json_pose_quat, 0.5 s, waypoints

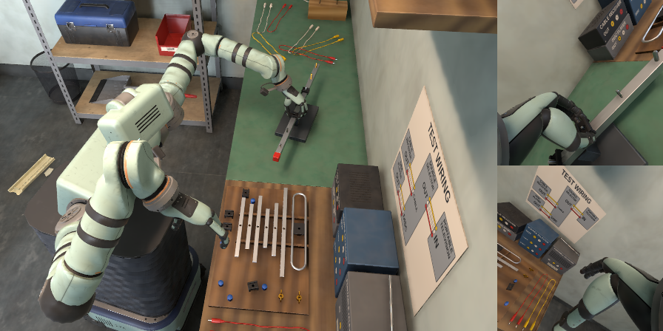R 483 -264 455, 0 0 -100, 100 0 0, 81, tips 13 -10 103, 18 89 104, 3 90 105. L 511 490 105, 1 -2 -100, -100 6 -1, 22, tips 14 -21 105, 17 -55 105, 4 -56 105. Base. Camera 700 -634 1134, -20 62 -76, 95 30 -1
{"right": {"position": [0.483, -0.264, 0.455], "rotation": [0.002, -0.708, -0.706, 0.001], "gripper": 0.081, "thumb": [0.013, -0.010, 0.103], "index": [0.018, 0.089, 0.104], "middle": [0.003, 0.090, 0.105]}, "left": {"position": [0.511, 0.490, 0.105], "rotation": [0.003, 0.685, -0.728, 0.009], "gripper": 0.022, "thumb": [0.014, -0.021, 0.105], "index": [0.017, -0.055, 0.105], "middle": [0.004, -0.056, 0.105]}, "base": [0.000, 0.000, 0.000]}

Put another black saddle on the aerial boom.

{"left": {"position": [0.511, 0.490, 0.095], "gripper": 0.008, "thumb": [0.015, -0.043, 0.098], "index": [0.017, -0.040, 0.101], "middle": [0.003, -0.051, 0.103]}}
